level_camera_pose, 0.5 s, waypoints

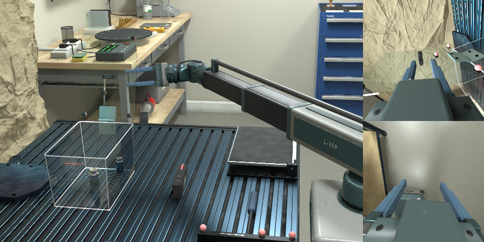R 891 727 1714, 0 100 0, 98 0 -21, 80. L -202 507 1810, -100 7 3, 6 95 -31, 34. Camera 821, -1 35 94, 100 4 0
R723682678500600500598500479080 L449627702400507503506595469034

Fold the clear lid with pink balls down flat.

R723682679 L447625702400505502504594466034
